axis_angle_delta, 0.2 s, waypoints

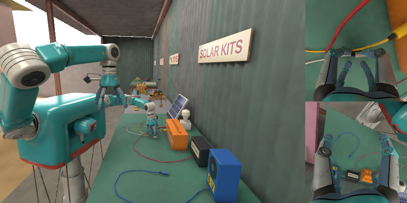R 333 -81 381, 0 0 -100, 0 100 0, 126, tips 0 -73 123, 72 0 123, 0 72 123, -72 0 123. L 376 432 31, 17 -4 -99, 82 57 12, 37, tips 0 25 123, 24 0 123, 0 -25 122, -24 0 123. Base. Camera 705 -660 545, -29 93 -22, 95 30 2

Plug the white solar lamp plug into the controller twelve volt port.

right position: 0.0 0.0 0.0
left position: -0.2 -0.2 -0.5; gripper: 2.2; thumb: 0.0 -0.5 -0.2; index: -0.6 0.0 -0.2; middle: 0.0 0.6 -0.2; ring: 0.6 0.0 -0.2
base: 0.0 0.0 0.0
